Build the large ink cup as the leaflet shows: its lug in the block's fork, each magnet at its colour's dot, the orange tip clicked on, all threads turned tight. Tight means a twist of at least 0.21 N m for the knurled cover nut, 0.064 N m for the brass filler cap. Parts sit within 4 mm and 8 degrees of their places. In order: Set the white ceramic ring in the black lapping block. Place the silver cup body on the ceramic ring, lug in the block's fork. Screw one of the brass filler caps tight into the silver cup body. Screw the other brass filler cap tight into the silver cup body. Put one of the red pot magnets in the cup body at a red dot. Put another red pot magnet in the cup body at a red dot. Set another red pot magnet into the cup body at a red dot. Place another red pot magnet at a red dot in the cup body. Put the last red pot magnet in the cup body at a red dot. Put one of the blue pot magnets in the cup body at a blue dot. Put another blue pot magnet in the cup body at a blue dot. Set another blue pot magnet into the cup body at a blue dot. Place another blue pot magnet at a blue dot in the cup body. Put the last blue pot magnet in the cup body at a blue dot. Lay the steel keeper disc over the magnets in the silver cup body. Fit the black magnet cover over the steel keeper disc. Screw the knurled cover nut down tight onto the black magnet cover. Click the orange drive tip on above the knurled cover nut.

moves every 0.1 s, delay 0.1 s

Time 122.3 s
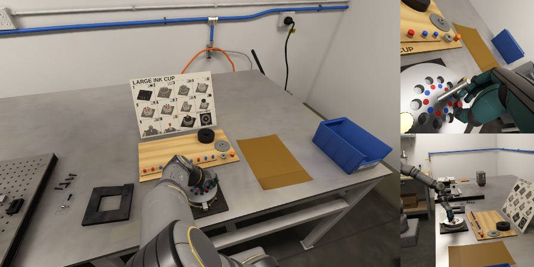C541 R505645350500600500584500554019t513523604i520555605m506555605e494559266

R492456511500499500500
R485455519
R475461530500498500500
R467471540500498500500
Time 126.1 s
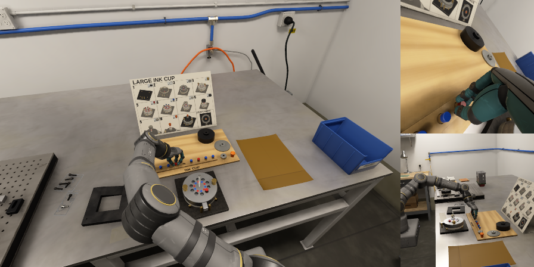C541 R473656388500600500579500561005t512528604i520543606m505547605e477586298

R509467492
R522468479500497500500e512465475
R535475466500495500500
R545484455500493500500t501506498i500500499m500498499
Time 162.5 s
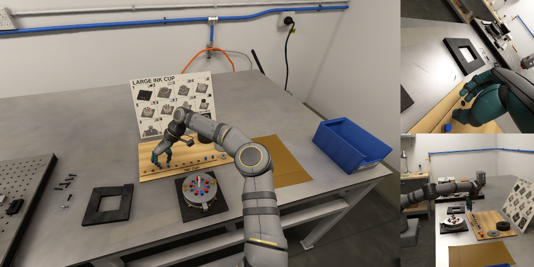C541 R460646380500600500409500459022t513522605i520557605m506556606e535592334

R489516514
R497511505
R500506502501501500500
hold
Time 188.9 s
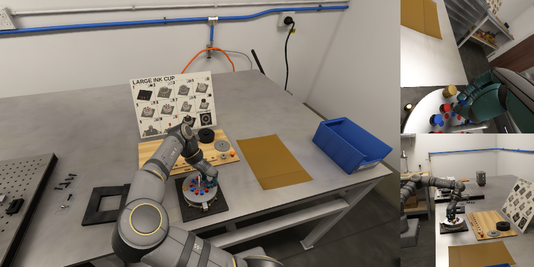C541 R507644355500600500584500445005t513530604i520546605m505548605e473588290

R501504500
R501506501
R501507501
R501507501
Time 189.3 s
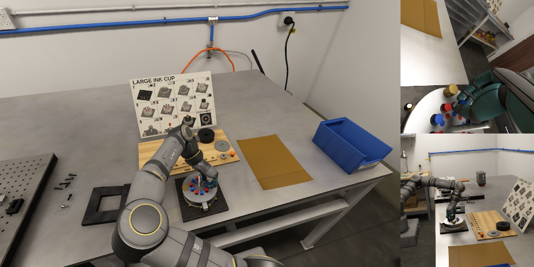C541 R507645355500600500584500445005t513530604i520546605m505548605e472589290

R501506500t500504499i500499500m500497499
R501504500t500501500m500499500
Rt500499500i500501500m500501500
Rt500499500m500501500
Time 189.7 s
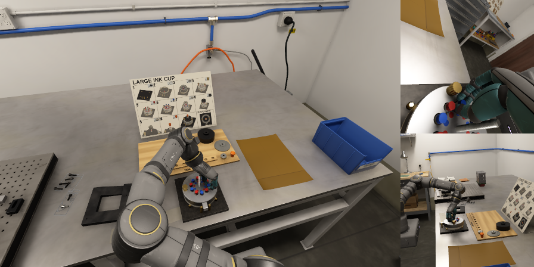C541 R507647355500600500584500445005t513529604i520547605m505548606e472590290

Rt500498500i500502500m500502500
Rt500497500i500503500m500503500
Ri500503500m500503500
Ri500504500m500503500
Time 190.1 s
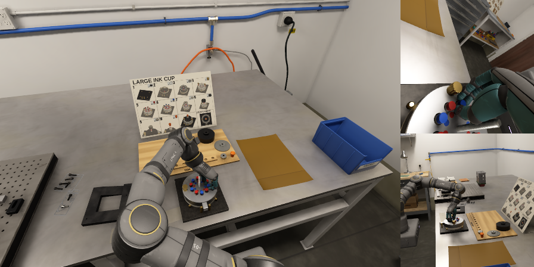C541 R507647355500600500584500445010t513527604i520549605m505550606e472590290

Ri500504500
hold
hold
hold
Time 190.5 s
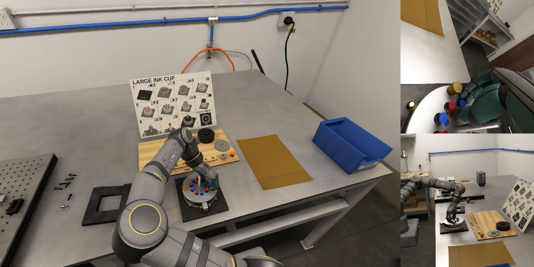C541 R507647355500600500584500445015t513526604i520553605m505553606e472590290

R501493501
R501485502t500497500i500503500m500503499
R504473509500496500500t500491500i500508500m500509499
R507467519500490500500i500508500m500508500
R513476537500479500500
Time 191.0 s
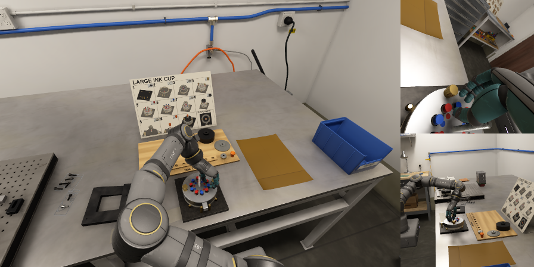C541 R508643356500600500584500446021t513523604i520557605m505556605e473588291

R519492554500470500500
R523506566500463500500m500501500
R524514571501461500500
R524517572501460500500
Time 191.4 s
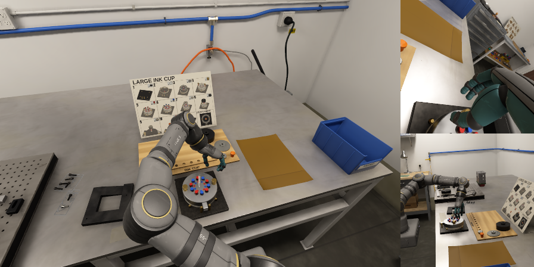C541 R512637369500600499595500469032t513517604i520562605m505562605e477587299

R524517572501459500500
R525517572501459501500
R524517570501460501500
R522516565502464501500
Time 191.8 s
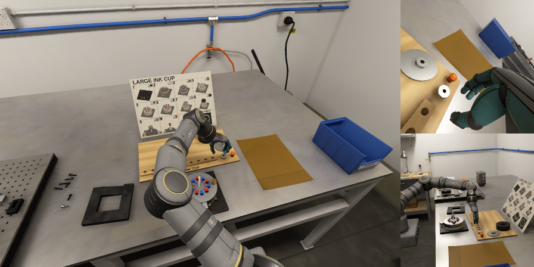C541 R521644397500600498597500523033t513517604i520562605m505562605e484589312

R519515556502469500500
R513515538502478501500
R508516520
R503512507
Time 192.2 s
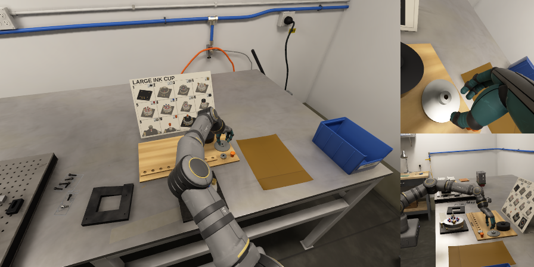C541 R527648415501600499583500555033t513517604i520562605m505562605e495593323

hold
hold
hold
hold
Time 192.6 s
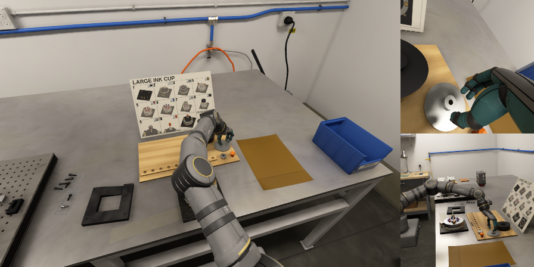C541 R528652418500600500580500560033t513517604i520562605m505562605e496594324

R499502502
R498504504
R497509506
R497511506t500502500i500498500m500497500
R497512504t500504500i500495500m500495500
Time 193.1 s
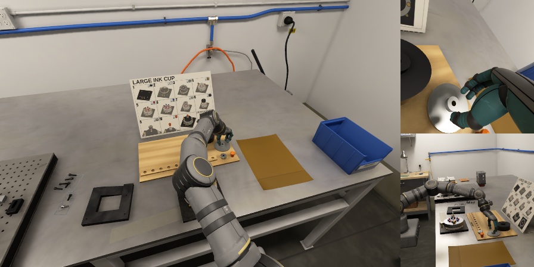C541 R527654420500600500580500560033t513517604i520562605m505562605e496595325

R498510502t500504500m500495500
Rt500504500i500495500m500495500
Rt499503500i500495500m500495500
Rt499503500i500495500m500495500
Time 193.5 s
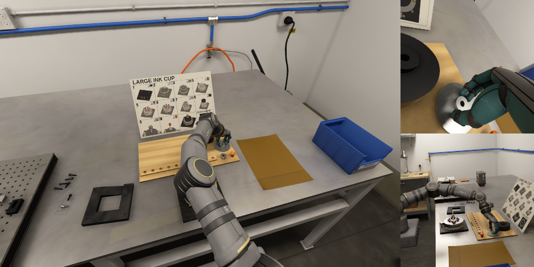C541 R526657421500600500580500560025t513520604i520558605m505557605e496598326

Rt500503500i500495500m500500499
Rt500499500i500495500m500501500
Rt500504499i499498499m500496499
Rt501514496i498494497m500491497
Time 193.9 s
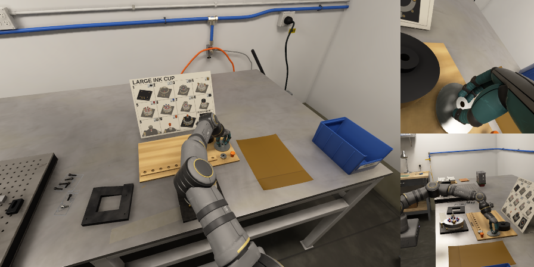C541 R526657421500600500580500560019t513522604i521553606m505556605e496598326

Rt502515496
Rt502517495i499493498m500492497
R501499500t502518495i499492498m499491497
R501494500t502518494
R500487499500499500500t502518494m499490496
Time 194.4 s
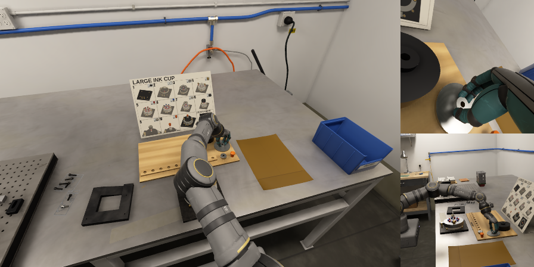C541 R526657421500600500580500561016t513524604i520552605m505554605e496598326

R498475493500498500500t502519493i498491496
R493466483500495500500t502521492i498489496m500488495
R486463467500491500500t502523491i498488496m500487494e480457465
R480466452500487499500i498488496e477449450
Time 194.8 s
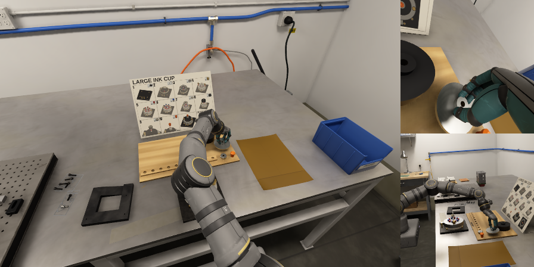C541 R525651418500600500578500562015t513525604i520552605m504553605e495593323

R476471441500485499500
R475474437500484500500
R475474436499484500500
R475474437499484500500
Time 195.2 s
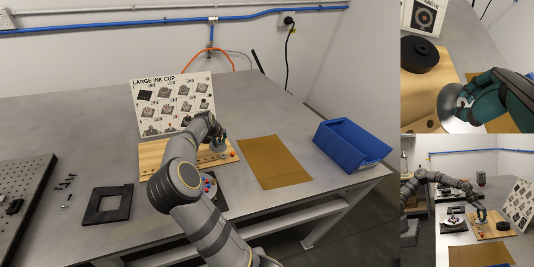C541 R518640400500600501566499575015t513525604i520552605m504553605e488575303

R474474437499484500500
R474475437499483500500
R475475438498483500500
R476477440498484499500
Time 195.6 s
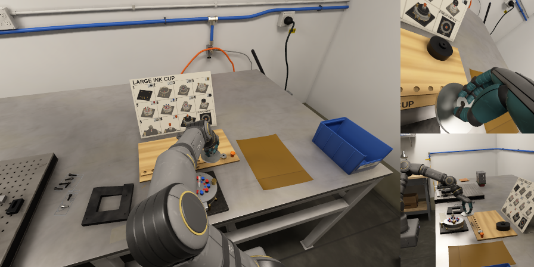C541 R508630378500600502550499586015t513525604i520552605m504553605e491562278

R479485447498486500500
R482494456499489500500
R489504472499493500500
R494509486
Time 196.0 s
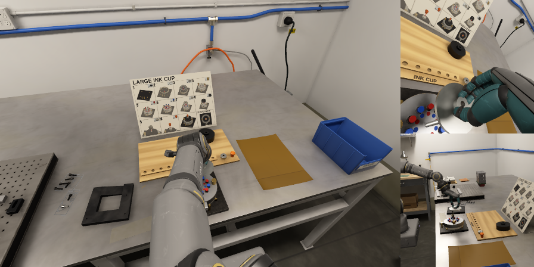C541 R501625361500600500536500593015t513525604i520552605m504553605e498558257

R499508496
Rt501523491i498488495
R501500501
hold
